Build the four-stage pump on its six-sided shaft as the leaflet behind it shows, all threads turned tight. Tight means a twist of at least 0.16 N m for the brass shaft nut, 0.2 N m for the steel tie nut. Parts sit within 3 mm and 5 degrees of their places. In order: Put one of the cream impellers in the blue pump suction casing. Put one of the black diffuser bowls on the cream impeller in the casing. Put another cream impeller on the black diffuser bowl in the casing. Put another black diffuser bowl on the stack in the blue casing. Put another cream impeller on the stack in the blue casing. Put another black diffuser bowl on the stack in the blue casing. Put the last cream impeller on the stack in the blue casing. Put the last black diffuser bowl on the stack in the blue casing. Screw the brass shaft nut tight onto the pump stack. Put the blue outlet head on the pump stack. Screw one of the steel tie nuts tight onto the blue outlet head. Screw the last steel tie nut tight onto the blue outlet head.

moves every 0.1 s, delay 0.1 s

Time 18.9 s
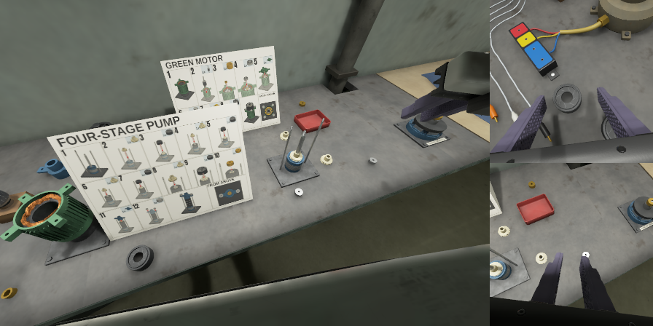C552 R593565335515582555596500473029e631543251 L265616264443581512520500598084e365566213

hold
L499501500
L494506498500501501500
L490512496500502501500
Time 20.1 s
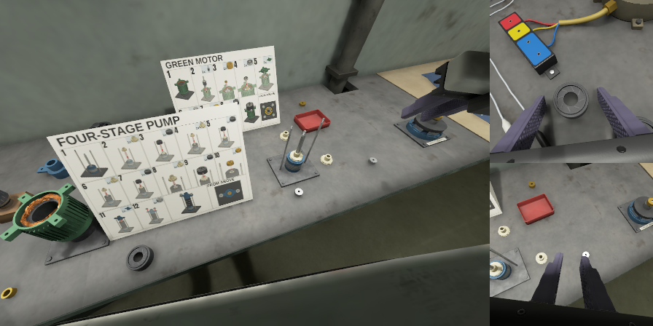C552 R593565335515582555596500473029e631543251 L261628263442581514524500597084e365567218

L500500500500500500460
L500500500500500500460
hold
L500500500500500500460
L500500500500500500460
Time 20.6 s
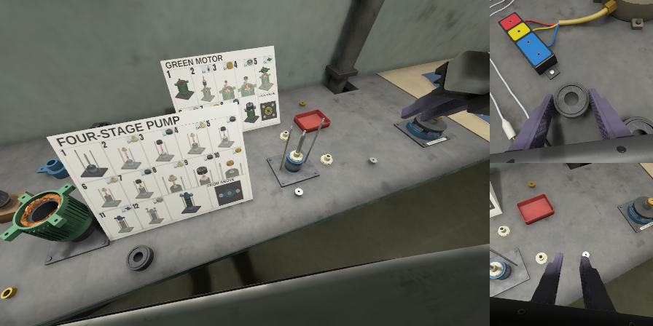C552 R593565335515582555596500473029e631543251 L261628263442581514524500597057e365567218

L500500500500500500490
L500500500500500500490
L500500500500500500490
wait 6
L499500499
hold
hold
hold
hold
Le497492495
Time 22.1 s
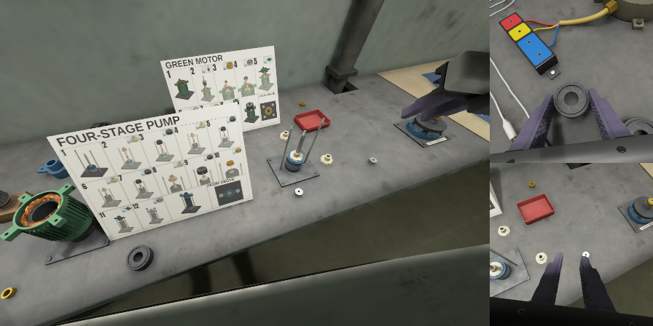C552 R593565335515582555596500473029e631543251 L260628262442581514524500597056e365567218

Le494485492
Le494484493
Le495485495
Le495485497
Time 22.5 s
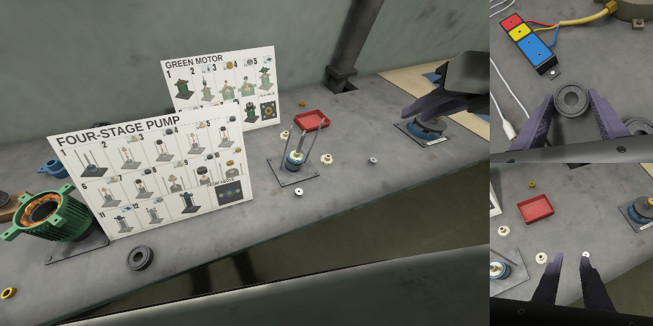C552 R593565335515582555596500473029e631543251 L260628263442580514524501597056e363562215

Le496485498
Le496486499
Le497488500
Le497488501
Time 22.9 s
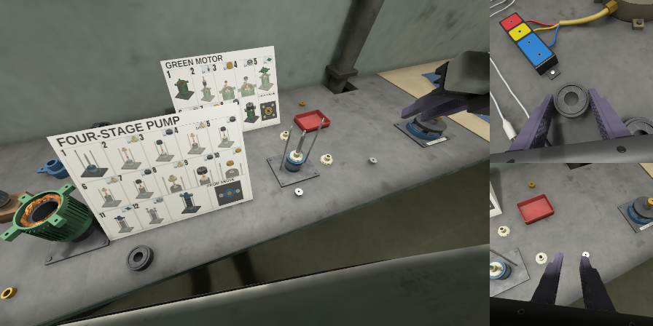C552 R593565335515582555596500473029e631543251 L260628262442580514524501597056e361556214

Le497488502
hold
Le498490502
L500499499
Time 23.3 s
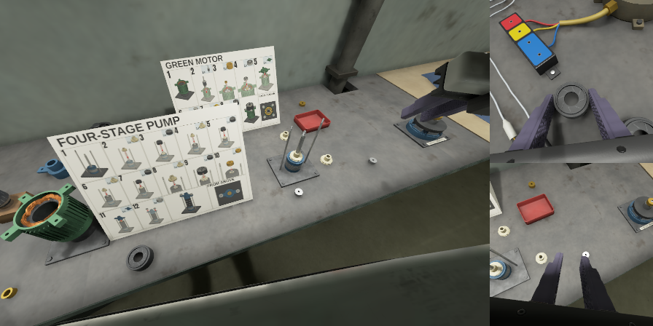C552 R593565335515582555596500473029e631543251 L260628263442581514524500597056e360552215

Le498493501
Le498492503
hold
L500500500e499496502
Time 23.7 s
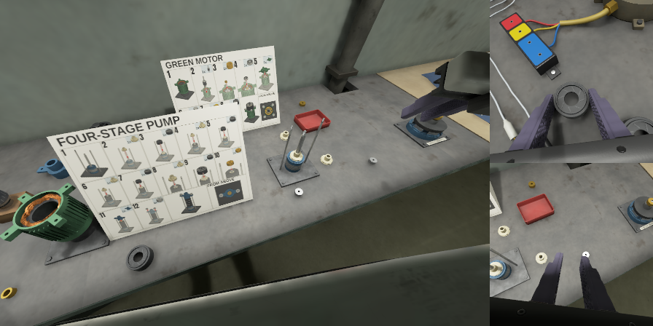C552 R593565335515582555596500473029e631543251 L261628262442581514524500597056e359548216

L500501499e499494503
Le499495502
hold
Le499497502
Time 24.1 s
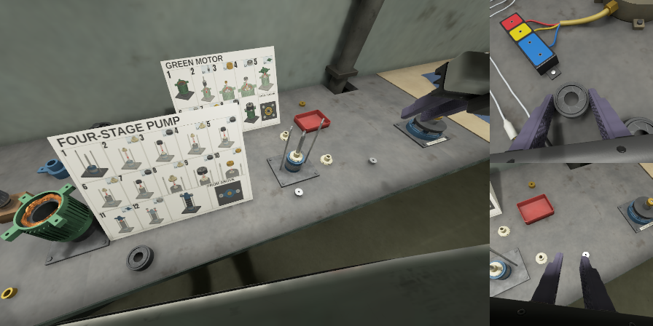C552 R593565335515582555596500473029e631543251 L260628262442581514524500597056e359546217

L500494500
L500485499
L500473499
L500461500
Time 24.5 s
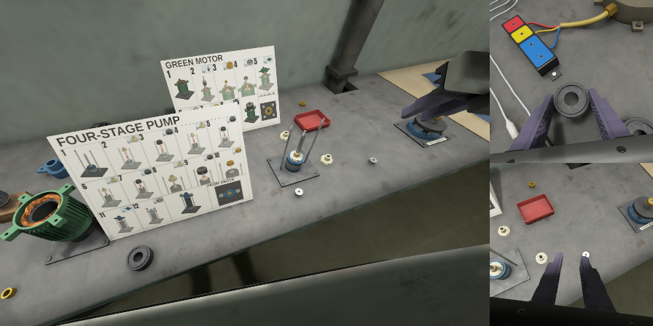C552 R593565335515582555596500473029e631543251 L261625262442581514524501597056e359543216

L504453501
L510450503
L521456507501504499500
L534466513501510499500e507476470
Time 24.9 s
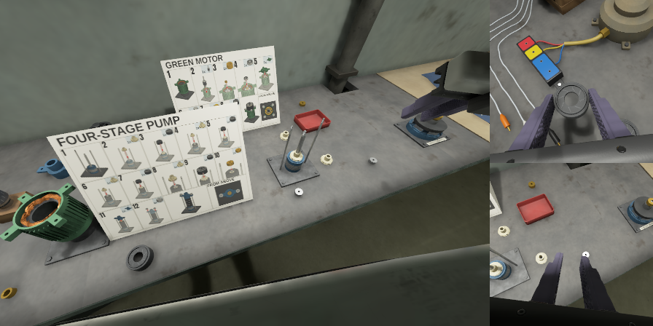C552 R593565335515582555596500473029e631543251 L262609263442580514524501597056e359533208

L543474516500513500500e510477469
L548480517500513500500
L549483518500512499500
L550483519500512499500
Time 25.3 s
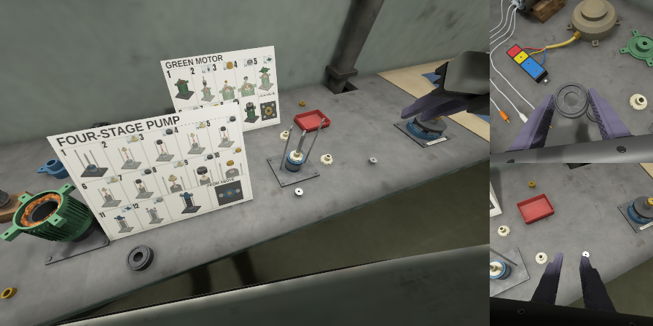C552 R593565335515582555596500473029e631543251 L280593269445580523540500592056e363522196

L550483519500513499500
L550482519500513499500
L550482518500513499500
L550482518500513499500e507495489
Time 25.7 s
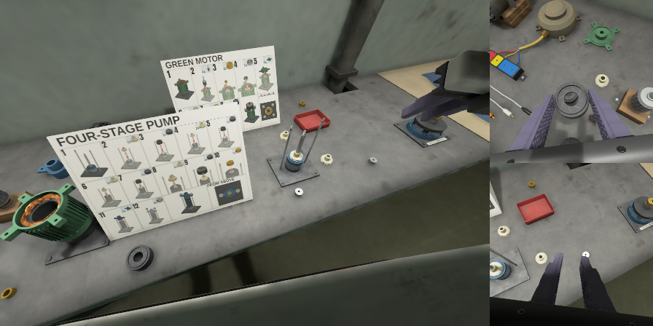C552 R593565335515582555596500473029e631543251 L302585276450580533556501583056e368515188

L550483519500513499500
L550483519500513499500
L550483518500512499500
L550482519500512499500
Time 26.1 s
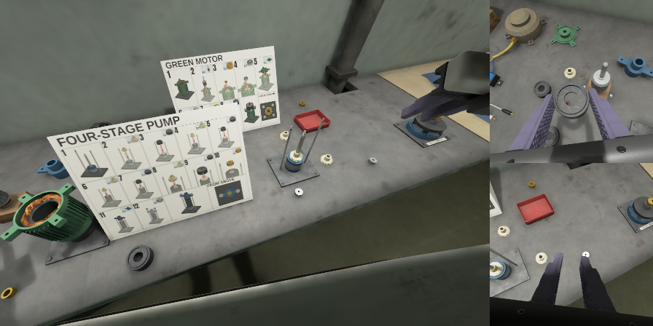C552 R593565335515582555596500473029e631543251 L321578283456580541569501573056e371513183

L550482519500513499500
L550482518500513499500
L550482518500513499500
L551482518500513499500e492509509
